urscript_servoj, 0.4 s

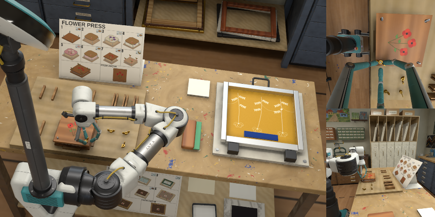R joints 93 35 -82 137 94 -96 130, 403 -34 78, 0 0 -100, 88 -47 0, 19, tips 0 -16 199, 14 8 200, -13 8 199. Torso joints 306. Base. Camera -651 -411 1695, 62 3 -78, 12 -99 6
servoj([1.6173, 0.6141, -1.4278, 2.3868, 1.6467, -1.6745, 2.2661])
rq_move(228)
set_thumb([0.000, -0.016, 0.199])
set_index([0.014, 0.008, 0.200])
set_middle([-0.013, 0.008, 0.199])
set_torso([0.306])
set_base([0.000, 0.000, 0.0000])

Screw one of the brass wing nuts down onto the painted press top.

servoj([1.6316, 0.6129, -1.4398, 2.3962, 1.6526, -1.6619, 2.9147])
set_index([0.012, 0.009, 0.199])
set_middle([-0.014, 0.007, 0.199])
set_base([0.000, 0.000, -0.0002])
